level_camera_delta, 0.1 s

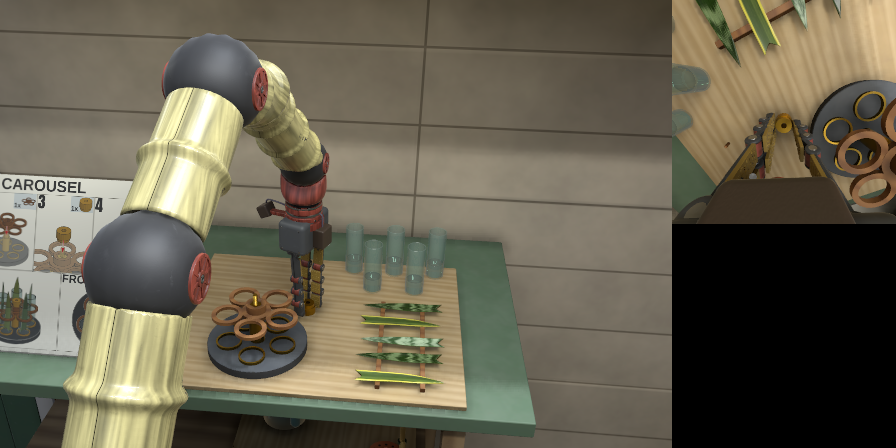R -50 773 1092, 0 100 -1, -47 -1 -88, 27. Camera 1665, 0 49 87, 100 -1 0

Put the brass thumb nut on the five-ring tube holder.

R498495502502500504473
